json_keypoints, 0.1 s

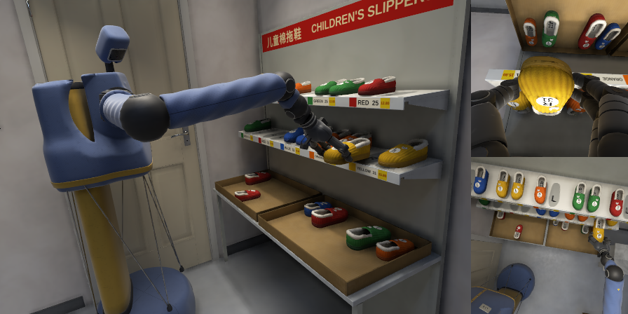R 821 -667 430, 66 9 -75, -12 99 1, 79, tips 0 -54 177, 15 46 178, -15 49 178. Base. Camera 171 -1548 729, 27 93 -26, 95 -31 -9
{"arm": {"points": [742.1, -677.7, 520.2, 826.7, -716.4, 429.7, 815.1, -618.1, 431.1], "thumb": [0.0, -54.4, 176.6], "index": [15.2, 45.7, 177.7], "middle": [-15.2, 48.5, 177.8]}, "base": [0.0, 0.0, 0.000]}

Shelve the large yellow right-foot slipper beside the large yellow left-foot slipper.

{"arm": {"points": [795.9, -669.8, 516.5, 880.2, -701.8, 426.7, 870.3, -617.8, 427.3], "thumb": [0.0, -35.6, 174.6], "index": [15.2, 27.4, 174.8], "middle": [-15.2, 34.1, 175.9]}}
